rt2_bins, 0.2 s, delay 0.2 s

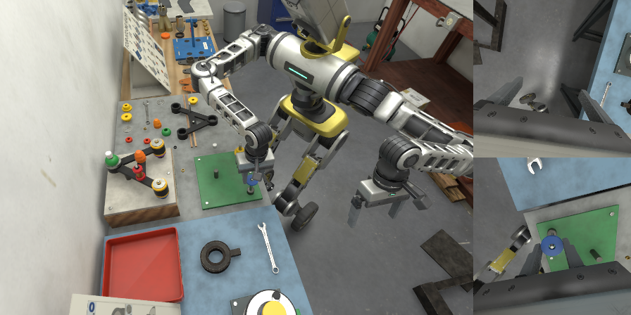R 389 91 97, 0 0 -100, 86 -51 0, 41. L 303 434 208, 13 22 -97, 87 -50 0, 110. Base. Camera 793 411 836, -45 -44 -78, -73 68 3

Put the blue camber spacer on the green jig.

0 128 128 112 128 128 128 183 128 128 128 128 128 128 0 128 128 128
